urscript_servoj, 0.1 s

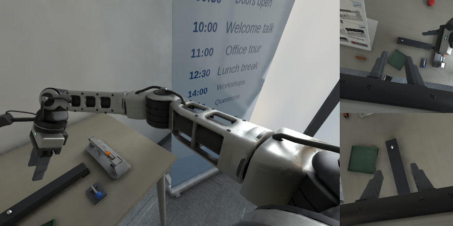R joints 86 4 -85 52 -68 71 -57, 535 93 874, -10 55 -83, 98 18 0, 57. L joints 129 51 -86 120 -80 103 82, 388 201 1095, 46 11 -88, 23 -97 0, 36. Torso joints 311. Base. Camera 110 -56 1207, 67 -53 -52, -62 -78 0
servoj([1.4935, 0.0659, -1.4769, 0.9041, -1.1950, 1.2417, -0.9989]) # right
rq_move(122) # right
servoj([2.2429, 0.8905, -1.5096, 2.1007, -1.4021, 1.7896, 1.4225]) # left
rq_move(171) # left
set_torso([0.311])
set_base([0.000, 0.000, 0.0000])

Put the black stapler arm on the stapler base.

servoj([1.4714, 0.0292, -1.4774, 0.8537, -1.1916, 1.2564, -1.0666]) # right
set_base([0.000, 0.000, 0.0002])
